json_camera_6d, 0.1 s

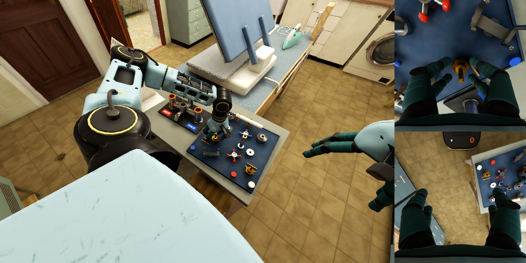R 301 82 314, 0 60 80, -59 -65 48, 112, tips 19 -66 131, 19 66 131, -19 66 131, -19 -66 131. L 86 23 712, 0 60 80, -95 25 -19, 31, tips 19 23 131, 19 -23 131, -19 -24 131, -19 24 131. Base. Head 54 53. Camera 634, 0 -59 -80
{"right": {"position": [0.301, 0.082, 0.314], "rotation": [-0.808, 0.473, -0.350, -0.589, -0.649, 0.482], "gripper": 0.112, "thumb": [0.019, -0.066, 0.131], "index": [0.019, 0.066, 0.131], "middle": [-0.019, 0.066, 0.131], "ring": [-0.019, -0.066, 0.131]}, "left": {"position": [0.086, 0.023, 0.712], "rotation": [0.315, 0.763, -0.565, -0.949, 0.251, -0.191], "gripper": 0.031, "thumb": [0.019, 0.023, 0.131], "index": [0.019, -0.023, 0.131], "middle": [-0.019, -0.024, 0.131], "ring": [-0.019, 0.024, 0.131]}, "base": [0.000, 0.000, 0.000], "head": [0.942, 0.933]}

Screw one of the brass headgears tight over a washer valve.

{"right": {"position": [0.301, 0.082, 0.314], "rotation": [-0.808, 0.473, -0.350, -0.589, -0.649, 0.481], "gripper": 0.112, "thumb": [0.019, -0.066, 0.131], "index": [0.019, 0.066, 0.131], "middle": [-0.019, 0.066, 0.131], "ring": [-0.019, -0.066, 0.131]}, "left": {"position": [0.085, 0.031, 0.722], "rotation": [0.308, 0.762, -0.569, -0.951, 0.250, -0.180], "gripper": 0.031, "thumb": [0.019, 0.024, 0.131], "index": [0.019, -0.024, 0.131], "middle": [-0.019, -0.023, 0.131], "ring": [-0.019, 0.024, 0.131]}, "base": [0.000, 0.000, -0.001], "head": [0.941, 0.933]}
